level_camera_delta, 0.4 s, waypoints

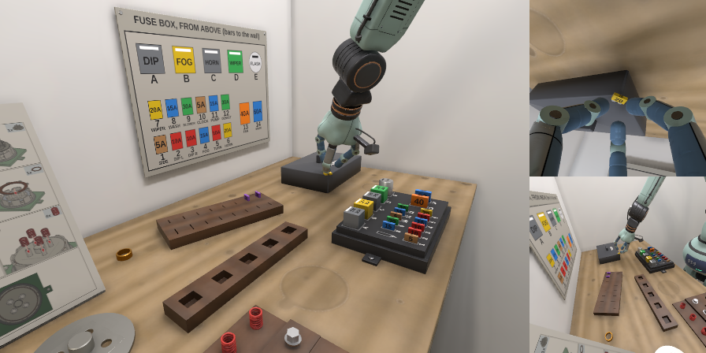R 153 196 681, -6 86 50, -100 -4 -6, 22, tips 0 -19 147, 16 10 147, -16 10 147. Base. Camera 282, -1 31 95, 100 4 0

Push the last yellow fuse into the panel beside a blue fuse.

R500505495527450467501t500500500i500500500m500499500 B500500500
